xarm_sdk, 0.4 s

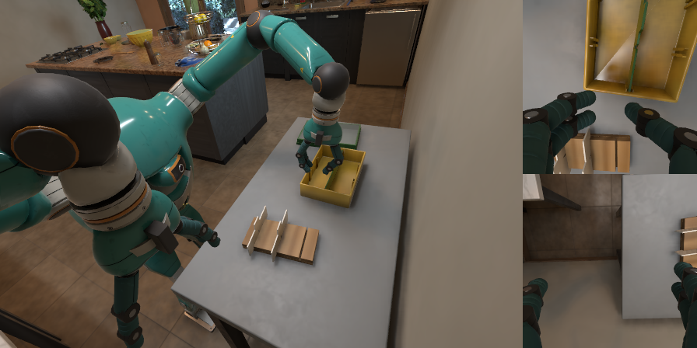R 476 -275 247, 0 0 -100, 0 100 0, 126, tips 0 -75 146, 12 74 147, -12 74 147. L 547 155 121, -10 0 -99, 99 2 -10, 29, tips 0 24 145, 12 -22 147, -12 -22 147. Base. Camera 683 -350 552, -40 65 -64, 89 43 -13
right.set_servo_cartesian([476.4, -274.7, 247.5, -179.9, 0.0, 180.0])
right.set_gripper_position(850)
right.move_thumb(0.0, -74.9, 145.6)
right.move_index(11.5, 73.6, 146.7)
right.move_middle(-11.5, 73.6, 146.7)
left.set_servo_cartesian([546.7, 155.4, 120.8, -174.2, -0.3, 91.4])
left.set_gripper_position(197)
left.move_thumb(0.0, 24.1, 145.1)
left.move_index(11.5, -22.4, 146.7)
left.move_middle(-11.5, -22.2, 146.5)
base.move(0.0, 0.0, 0.0)

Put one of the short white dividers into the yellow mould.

right.set_servo_cartesian([476.3, -274.6, 247.6, -180.0, 0.0, 180.0])
left.set_servo_cartesian([520.0, 60.2, 114.5, -173.9, 0.2, 93.7])
left.set_gripper_position(205)
left.move_thumb(0.0, 24.3, 145.1)
left.move_index(11.5, -23.5, 146.7)
left.move_middle(-11.5, -22.7, 146.5)
base.move(-0.2, 0.1, 0.0)
